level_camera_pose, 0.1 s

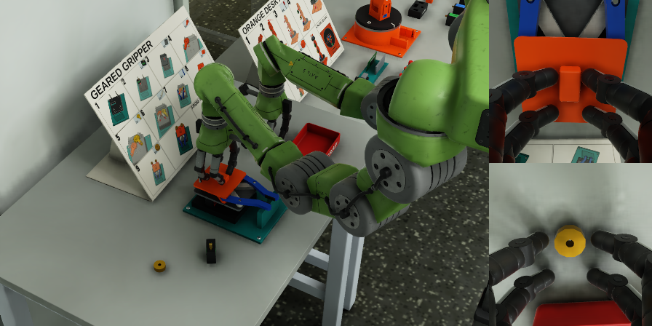R 61 1264 1490, 0 100 0, 51 0 86, 35, tips 19 -25 147, 18 25 147, -18 22 146, -18 -23 146. L -65 1191 1284, 0 100 0, -49 0 -87, 18, tips 19 16 146, 18 -18 147, -18 -18 146, -18 19 146. Base. Camera 2130, 0 67 74, 100 0 0
R515816622500600500551500586035t500500500i500500500m500500500r500500500 L484798571500600500451500413018t500500500i500500500m500500500r500500500 B500500500

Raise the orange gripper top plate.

Rt500499500m500502501r500498501 L484798571500600500451500413001t499497500i500505500m500505500r500496500
